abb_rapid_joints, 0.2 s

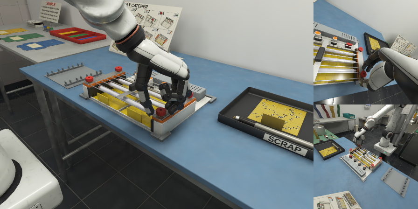R joints 23 -17 139 -20 26 11, 458 -165 86, -3 0 -100, 86 -50 -2, 35, tips 21 38 176, 34 95 178, 9 95 178, -14 57 94, -31 56 84. Torso joints 416. Base. Camera 77 -471 380, 66 55 -50, 65 -76 1
MoveAbsJ [22.5,-17.0,139.4,-20.1,26.3,11.4], vmax, fine, tool0;
g_MoveTo 35.0;
Set_thumb [20.6,38.5,176.4];
Set_index [34.0,94.8,177.9];
Set_middle [9.2,94.9,177.8];
Set_ring [-14.0,57.3,94.0];
Set_little [-30.7,55.9,84.4];
Set_torso [416.3];
Set_base [0.0,0.0,0.0];

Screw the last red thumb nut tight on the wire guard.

MoveAbsJ [25.6,-16.9,139.4,-4.4,24.9,-9.7], vmax, fine, tool0;
g_MoveTo 35.4;
Set_thumb [20.8,38.4,176.4];
Set_index [34.0,94.1,177.8];
Set_middle [9.1,94.7,177.6];
Set_ring [-14.0,57.5,93.7];
Set_little [-30.4,55.9,84.6];
Set_base [-0.1,0.1,0.0];
